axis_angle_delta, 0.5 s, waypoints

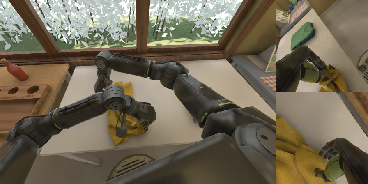R 492 -3 40, -1 -38 -92, 0 92 -38, 37, tips 14 21 124, 21 72 125, -1 74 128, -13 74 122, -28 75 109. L 262 -122 67, -1 0 -100, 26 97 0, 0, tips 15 -37 125, 21 -52 126, 5 -52 126, -12 -48 122, -28 -49 109. Base. Head -20 52. Camera 93 -26 546, 58 -21 -79, -34 -94 0

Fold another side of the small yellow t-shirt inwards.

right position: 0.0 0.1 -1.2; gripper: 3.7; thumb: 0.1 0.0 0.1; index: 0.0 0.0 0.0; middle: 0.2 0.0 -0.1; ring: 0.1 0.0 0.0; little: 0.0 0.0 0.0
left position: 0.0 0.0 0.0; rotation: 0.99 -0.09 0.05 0.1; thumb: 0.5 -3.7 -2.0; index: -0.2 2.1 -1.0; middle: 0.0 1.0 -0.5; ring: 0.0 0.0 0.0; little: 0.0 0.0 0.0
base: 0.0 0.0 0.0
